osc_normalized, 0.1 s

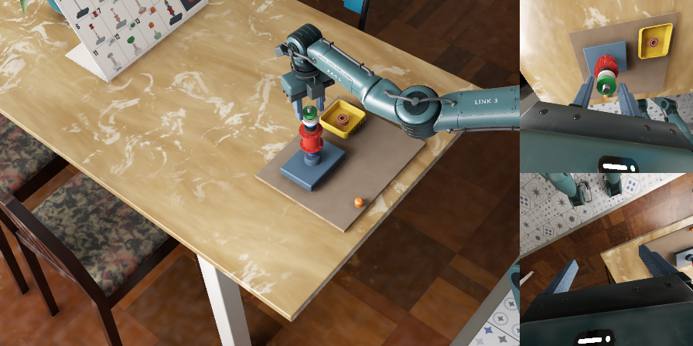R 286 40 364, 0 0 -100, 0 100 0, 110. L 568 477 215, 0 0 -100, -18 -98 0, 43. Camera -449 1240 1573, 54 -32 -78, -60 -79 -9

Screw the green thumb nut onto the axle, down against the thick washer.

[0.000, 0.000, 0.000, 0.000, 0.000, 0.000, -1.00, 0.000, 0.000, 0.000, 0.000, 0.000, -0.006, 0.94]
